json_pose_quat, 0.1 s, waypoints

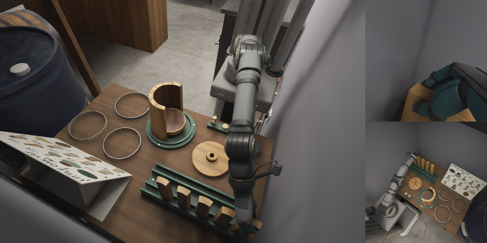R 709 199 986, 0 47 -88, 100 0 0, 12, tips 13 27 104, 20 52 105, 4 52 105. Base. Camera 895 71 1557, -57 -25 -78, -42 91 2
{"arm": {"position": [0.709, 0.199, 0.986], "rotation": [0.172, -0.687, -0.685, -0.171], "gripper": 0.012, "thumb": [0.013, 0.027, 0.104], "index": [0.020, 0.052, 0.105], "middle": [0.004, 0.052, 0.105]}, "base": [0.000, 0.000, 0.000]}

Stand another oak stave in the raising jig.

{"arm": {"position": [0.708, 0.199, 1.006], "rotation": [0.172, -0.688, -0.684, -0.171], "gripper": 0.000, "thumb": [0.016, 0.052, 0.093], "index": [0.018, 0.038, 0.100], "middle": [0.004, 0.039, 0.099]}, "base": [0.000, 0.001, 0.000]}
